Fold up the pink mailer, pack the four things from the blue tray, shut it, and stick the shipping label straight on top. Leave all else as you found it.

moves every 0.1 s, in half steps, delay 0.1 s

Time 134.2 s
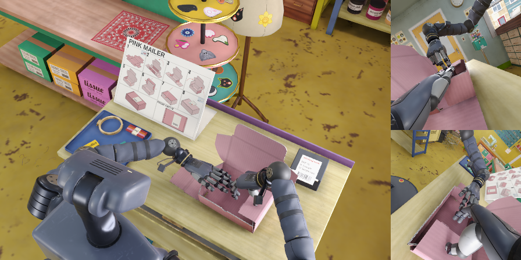C550 R548812436511599494416512552056t515512624i524582626m506583625r490540566l478539560e576771353 L517831454537584460423552537027t553394573i527359600m504347602r482355597l460377585e410791461

hold
Lt505503502l499501501
Lt503503502
Rt502501500 Lt505504502
L501544494t502502503
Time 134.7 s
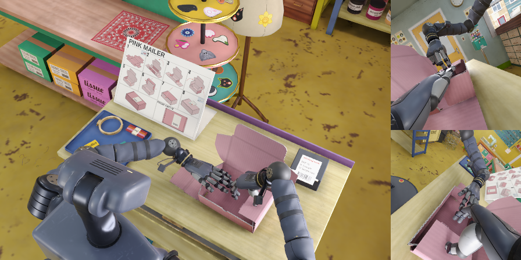C550 R548812436511599494416512552055t515513624i524582626m506583625r490540566l478539560e576772353 L517831454537584460423552537028t556396574i527359600m504347602r482355597l460377585e410791461

Rt502500501 Lt502502502
L500542494
Rt501500501 L495526495487504511500
L489502495482504514500
L492482506473504518500t505503501
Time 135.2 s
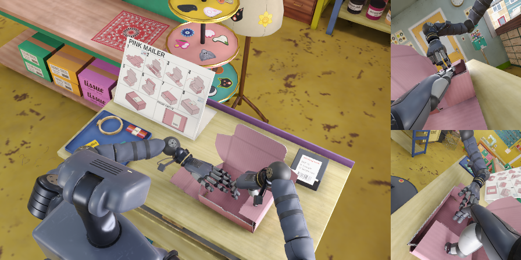C550 R548812436511599494416512552056t516511625i524582626m506583625r490540566l478539560e576771353 L516831454536584459422551537028t555396575i527359600m504347602r482355597l460377585e410791462

Rt500501500 L502468523466504522500t501500500
L505480522473504516500t498498499
Rt498500500 L502502507488502507500t496497499
L499518496500502502500t497498499l501499500
Rt497500499 L500524492504500499500
